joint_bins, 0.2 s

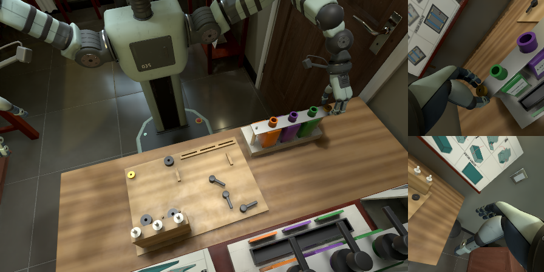R joints 170 36 40 88 77 -27 -37, 475 -329 1138, 1 1 -100, 96 -29 0, 81, tips 13 -10 103, 18 89 104, 3 90 105, -11 90 102. L joints 170 61 5 88 45 -20 -69, 492 507 933, -1 0 -100, -100 -1 1, 32, tips 13 -17 105, 19 -61 105, 5 -61 105, -8 -34 55. Torso joints 596. Base. Camera 852 -3 1536, -52 12 -84, 28 96 -3

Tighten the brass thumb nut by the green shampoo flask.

128 128 128 128 128 128 128 255 128 128 128 128 128 128 128 128 128 128 128 128 128 128 128 127 128 127 127 75 128 123 127 128 131 128 128 131 128 128 128 128 128 128 128 128
